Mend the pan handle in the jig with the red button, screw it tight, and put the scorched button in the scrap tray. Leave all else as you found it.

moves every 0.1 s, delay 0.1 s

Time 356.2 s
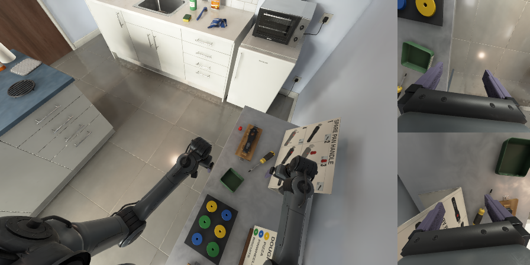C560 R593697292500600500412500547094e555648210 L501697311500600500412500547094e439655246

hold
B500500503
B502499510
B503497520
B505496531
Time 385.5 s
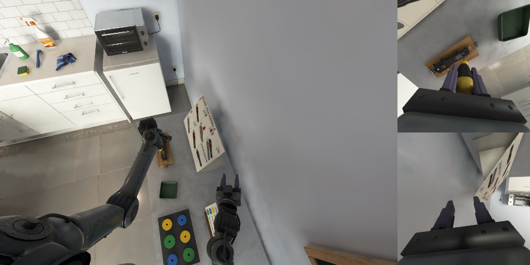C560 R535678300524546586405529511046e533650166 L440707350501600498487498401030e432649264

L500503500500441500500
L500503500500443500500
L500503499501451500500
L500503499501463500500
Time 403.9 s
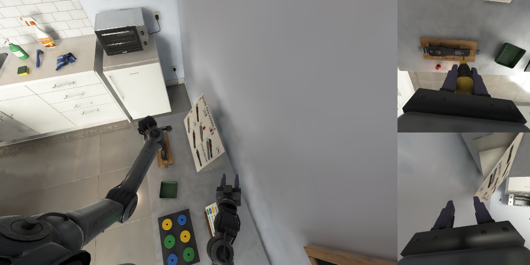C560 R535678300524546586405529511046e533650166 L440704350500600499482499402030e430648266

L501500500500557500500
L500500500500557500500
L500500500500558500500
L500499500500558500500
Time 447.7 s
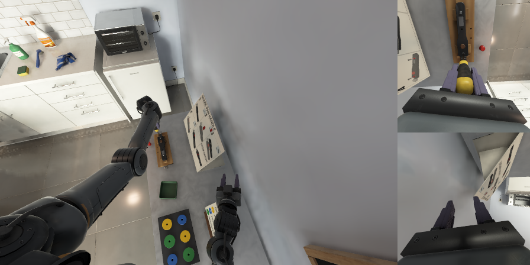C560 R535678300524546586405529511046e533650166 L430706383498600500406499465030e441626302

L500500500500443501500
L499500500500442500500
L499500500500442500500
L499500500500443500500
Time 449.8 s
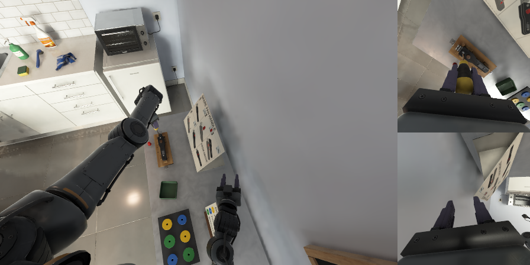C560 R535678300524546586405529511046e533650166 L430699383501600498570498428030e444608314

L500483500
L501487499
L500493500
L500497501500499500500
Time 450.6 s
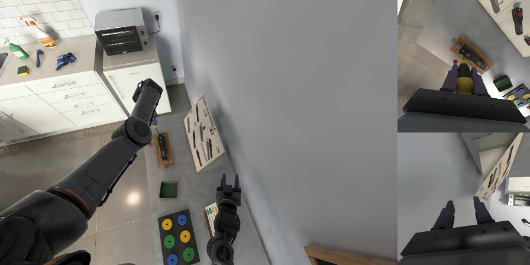C560 R535678300524546586405529511046e533650166 L430694383501600498570498429030e446608314

B500500509
B500500516
B500501522
B500501528
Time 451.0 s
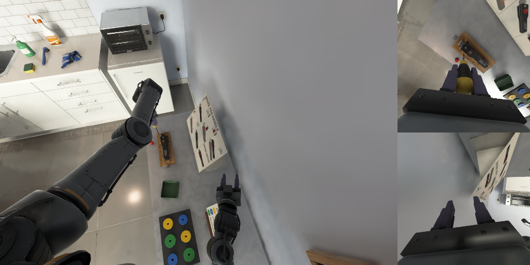C560 R532680297522546586405529509046e533652163 L426695378501600498572498430030e443609309

B500501534
B500500540
B500500545
B500501550
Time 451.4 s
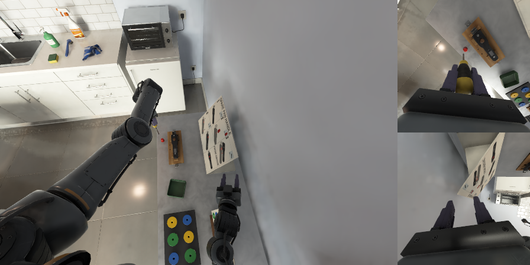C560 R530674298520546587405529507046e533646163 L422690376501600498573498432030e442604309

B500501556
B500501561
B500501565
B500502568
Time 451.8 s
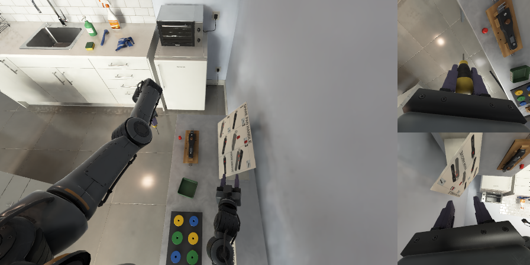C560 R534678302518546587404529505046e540650166 L423693377501600498575498434030e447607311

B500502572
B500501575
B500501578
B499501580
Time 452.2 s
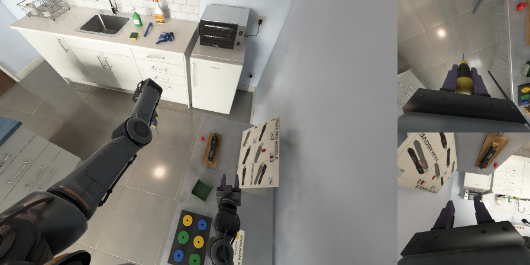C560 R535676298520546587405529507046e539648164 L426692376501600498574498432030e445606308

B499501582
B500501583
B500502584
B500502584
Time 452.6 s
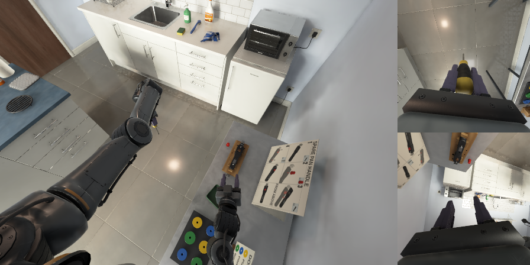C560 R530677297519546587405529505046e537649163 L420693373501600498575498434030e440607305

B500502584
B500501583
B500501582
B500501581
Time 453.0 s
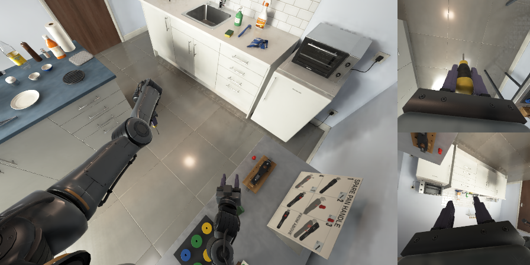C560 R528678303519546587405529505046e534650169 L419693379501600498575498433030e438607311

B500502578
B500502575
B500501572
B500501569
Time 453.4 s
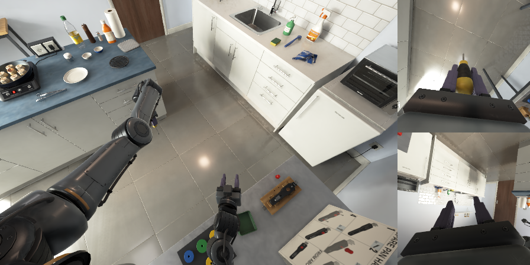C560 R535681301520546587405529506046e540653166 L426696378501600498574498433030e445610310

B500501566
B500501561
B500501556
B500501551
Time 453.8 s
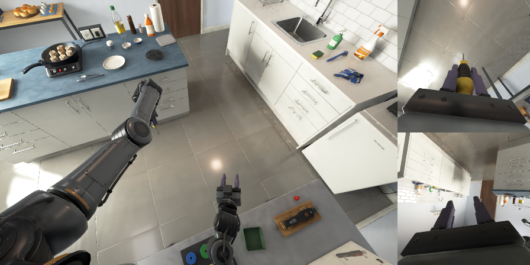C560 R531676297520546587405529507046e535648163 L423691376501600498573498432030e441605307

B500501546
B500501541
B500500535
B500500529
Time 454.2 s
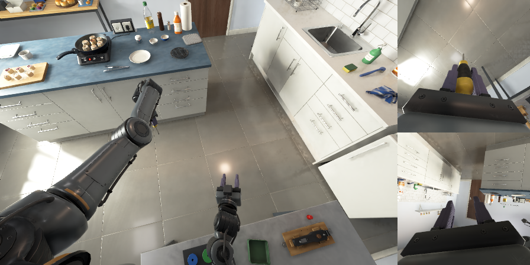C560 R535679296522546586405529509046e537651162 L428695376501600498572498431030e446609308

B500500523
B501501517
B501501510
hold
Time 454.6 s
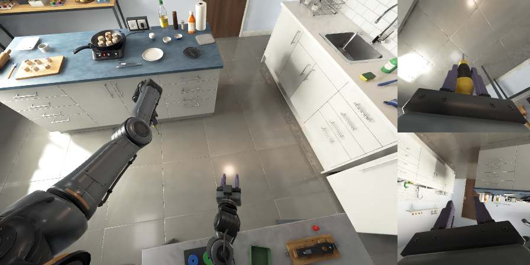C560 R536678298523546586405529510046e535650163 L430693379501600498571498430030e446607310

hold
hold
hold
hold
R500502500 L500502500
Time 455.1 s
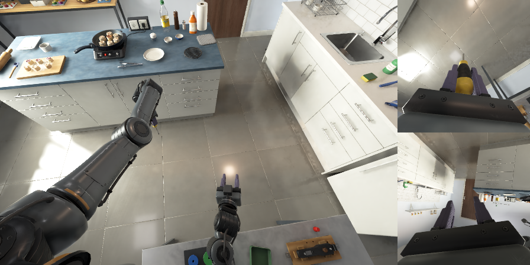C560 R536678297524546586405529511046e535650163 L431693379501600498571498429030e447607310

R500509500e500509500 L500509500e500509500
R500517500e500518500 L500517500e500518500
R500523500e500522500 L500522499e500522500
R500522500e500521500 L500522500e500521500
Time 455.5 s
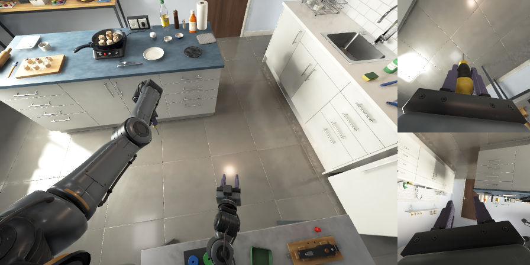C560 R536684294524546585405529512046e534656160 L432700378501600498570498429030e447613309

R500519500e500521500 L500519501e500520500
R500513500e500516500 L500512501e501515500
L500504501
hold
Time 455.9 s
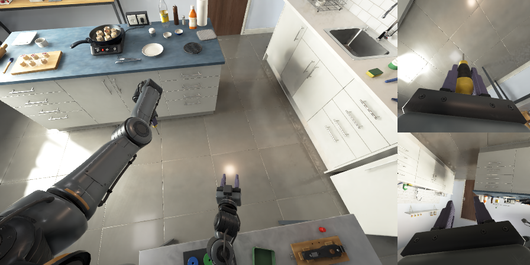C560 R540681293524546586405529511046e537653159 L435696376501600498570498429030e450610307

hold
hold
hold
R508502495499503502504
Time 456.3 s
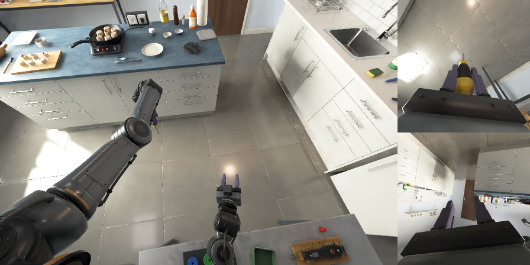C561 R538680293525546585405529512046e535652159 L433696377501600498570498429030e448610308

R518506488497506505500
R530510479495510508500
R542514472493514510500
R549517466492516512500
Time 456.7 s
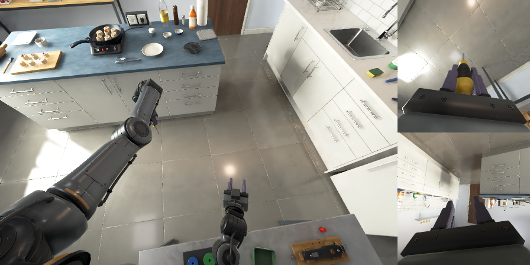C561 R550684285531555578405520524046e535651154 L433696377501600498570498429030e448610308

R552517464492517513500
R552517463492518514500
R552517464492518514500
R552517464491518514500
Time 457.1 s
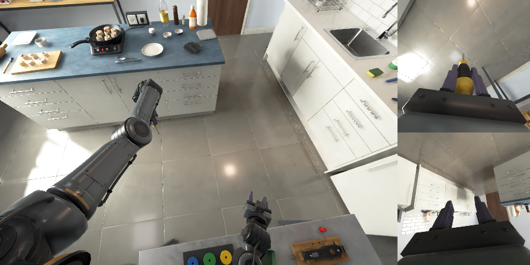C561 R573692269536570561412505547050e537649148 L433696377501600498570498429030e448609308

R551517464491518513500
R551517464492518513500
R550517463492518514500
R551516463491518514500
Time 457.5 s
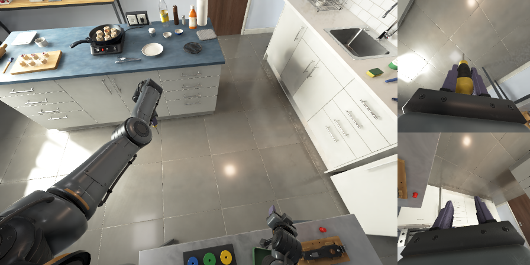C561 R596699253534584542428495569050e534650150 L433696377501600498570498429030e448610308

R551517463491517513500
R550516463491517513500
R549516462491518514500
R549515463491518514500
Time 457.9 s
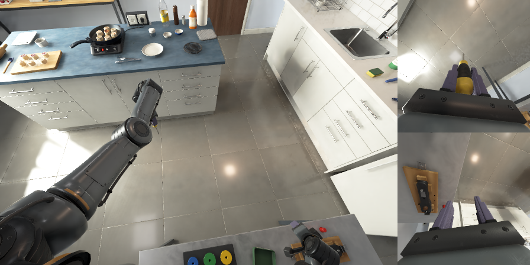C561 R620708235521596520453492588050e532653170 L433696377501600498570498429030e448610308

R550515464491518513500
R551514463491518513500
R548514464492517512500
R539516471493514510500
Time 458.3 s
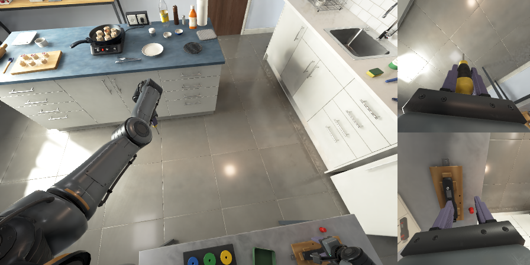C561 R640714219505600504479497598050e552653182 L434696377501600498570498429030e448610308

R528518479494511507500
R515520489497506504500
R505520496
R500513499
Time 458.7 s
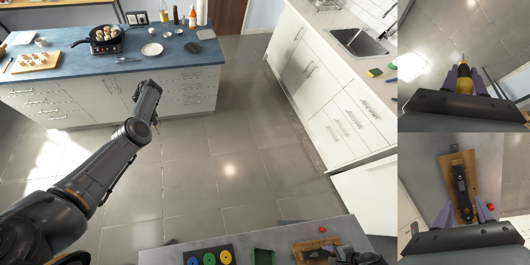C561 R646722215499600500486499599050e563651184 L433696377501600498570498429030e448610308

hold
hold
hold
hold
R499509501
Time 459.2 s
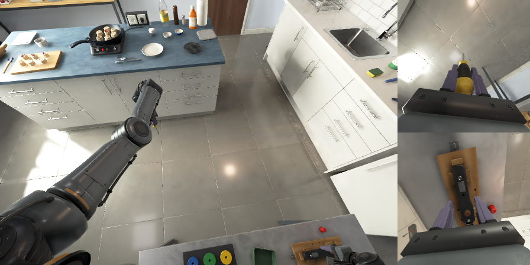C561 R646723215500600500486500599050e563651183 L433696377501600498570498429030e448610308

R498517501
R498519500
R499518500
R500516500499499500500
